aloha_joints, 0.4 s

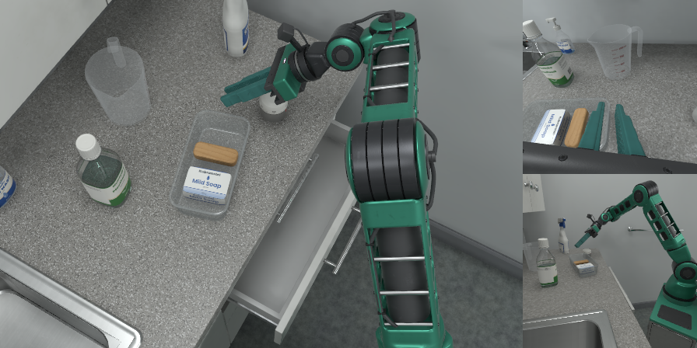R joints -13 31 -37 93 -84 17 168, 890 116 1023, 23 77 -59, 83 -47 -29, 19. Camera 219 240 2054, 42 -12 -90, -27 -96 0
[-0.219, 0.548, -0.652, 1.630, -1.457, 0.293, 2.938, 0.15]

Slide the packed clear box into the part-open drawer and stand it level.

[-0.184, 0.545, -0.543, 1.680, -1.371, 0.300, 2.874, 0.15]
